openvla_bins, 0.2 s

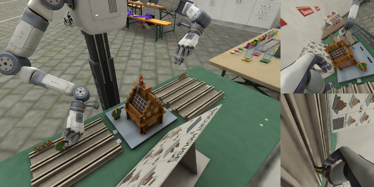R -324 215 652, -60 80 7, 59 50 -63, 2, tips 15 37 124, 23 54 126, 6 54 125, -10 40 62, -21 40 57. L 202 -164 742, -11 87 48, 61 -32 72, 31, tips 15 -24 124, 24 -70 125, 7 -70 125, -10 -40 66, -21 -39 60. Base. Camera 618, -4 -78 -63

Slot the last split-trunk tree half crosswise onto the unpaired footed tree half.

127 115 119 128 128 128 0 128 128 128 128 128 128 128 128 128 128 128 127 128 128 127 128 128 128 128 128 128 83 128 128 128 128 128 128 128 128 128 128 128 128 128 128 128 128 128 128
